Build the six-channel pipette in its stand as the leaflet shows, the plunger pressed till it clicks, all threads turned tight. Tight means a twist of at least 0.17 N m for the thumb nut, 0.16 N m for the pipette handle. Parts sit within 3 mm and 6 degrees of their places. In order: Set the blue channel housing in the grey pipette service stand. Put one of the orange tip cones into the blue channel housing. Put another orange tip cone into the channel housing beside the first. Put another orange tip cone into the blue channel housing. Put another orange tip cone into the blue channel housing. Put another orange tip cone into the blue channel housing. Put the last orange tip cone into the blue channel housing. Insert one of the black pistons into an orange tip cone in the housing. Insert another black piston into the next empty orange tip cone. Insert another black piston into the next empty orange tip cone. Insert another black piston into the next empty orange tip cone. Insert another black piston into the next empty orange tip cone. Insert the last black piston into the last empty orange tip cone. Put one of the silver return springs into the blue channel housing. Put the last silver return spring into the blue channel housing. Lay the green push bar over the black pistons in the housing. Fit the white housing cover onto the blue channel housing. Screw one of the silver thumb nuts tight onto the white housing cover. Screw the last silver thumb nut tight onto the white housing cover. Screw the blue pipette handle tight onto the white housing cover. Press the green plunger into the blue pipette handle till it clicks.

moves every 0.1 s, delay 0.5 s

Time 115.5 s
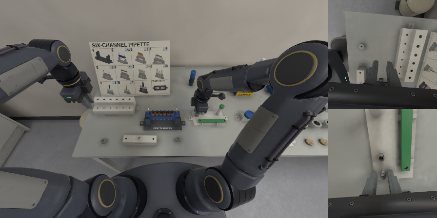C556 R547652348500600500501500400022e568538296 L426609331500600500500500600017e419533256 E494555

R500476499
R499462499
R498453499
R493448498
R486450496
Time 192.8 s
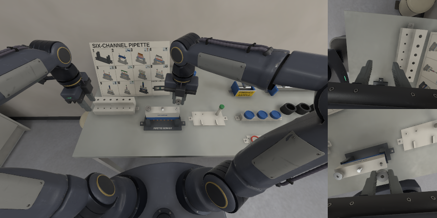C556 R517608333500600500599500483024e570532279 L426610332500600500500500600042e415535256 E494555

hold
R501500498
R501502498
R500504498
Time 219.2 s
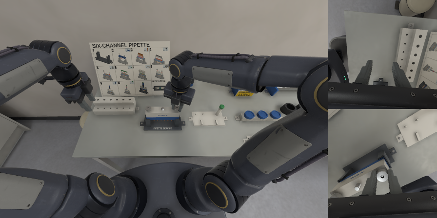C556 R517621334500600499587500451022e567532282 L426610332500600500500500600042e415535256 E494555

R501501499500554499500
R501501499500554500500
R501501499500554500500
R501501499500554500500
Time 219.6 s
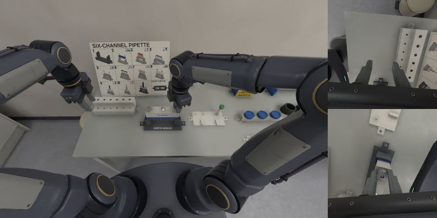C556 R517621334500600499536500407022e565532281 L426610332500600500500500600042e415535256 E494555

R501501499500555500500
R501501499500555500500
R501501499499554500500
R501501499499554500500
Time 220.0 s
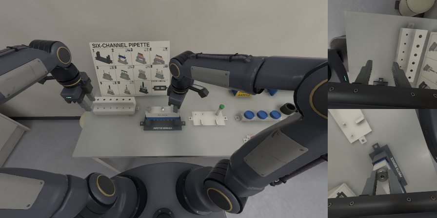C556 R517621334500600500451500413022e564531279 L426610332500600500500500600042e415535256 E494555

R501501499500555500500
R501501499500554500500
R501501499499555500500
R501501499499554500500e490498496
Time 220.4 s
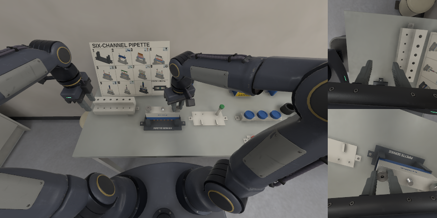C556 R517621334500600500407500463022e562530278 L426610332500600500500500600042e415535256 E494555

R501501499500555500500
R501501499500555500500
R501501499500554500500
R501501499499554500500
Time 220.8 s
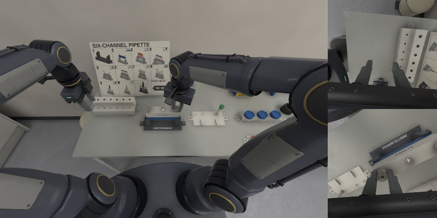C556 R517621334500600500413500549022e560530277 L426610332500600500500500600042e415535256 E494555

R501501499500551500500
R501499499500500500500
hold
hold
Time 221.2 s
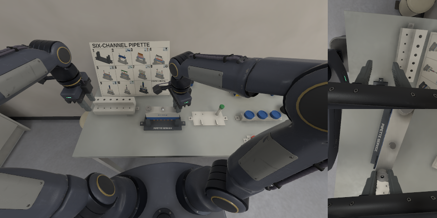C556 R517621334500600500472500596022e557529275 L426610332500600500500500600042e415535256 E494555

hold
hold
R501499499500500500500
R501499499500505500500
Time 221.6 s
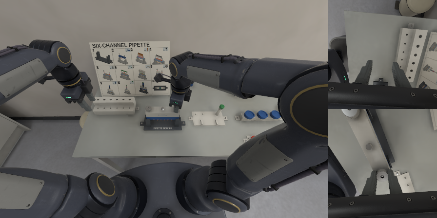C556 R517621334500600500522500598022e555529274 L426610332500600500500500600042e415535256 E494555

R501499499500511500500
R501499499500509500500
hold
hold
R500499499500502500520
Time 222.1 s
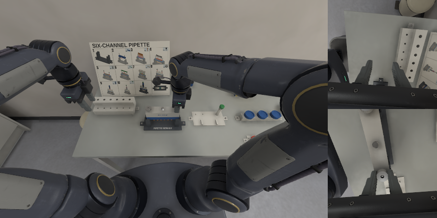C556 R517621334500600500510500599022e556529274 L426610332500600500500500600042e415535256 E494555

hold
hold
hold
hold
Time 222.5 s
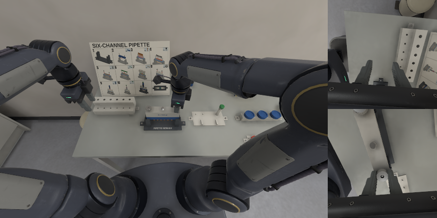C556 R517621334500600500519500598022e555529274 L426610332500600500500500600042e415535256 E494555

hold
R501498500
R501488499
R502478501500499500508
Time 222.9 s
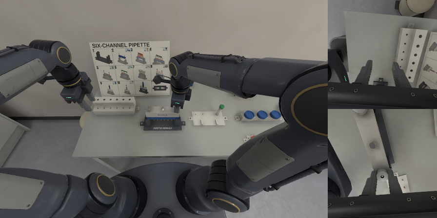C556 R517621334500600500520500598022e555529274 L426610332500600500500500600042e415535256 E494555

R505473509500496500500
R509478519500490500500
R514488530500477500500
R518497538500464500500
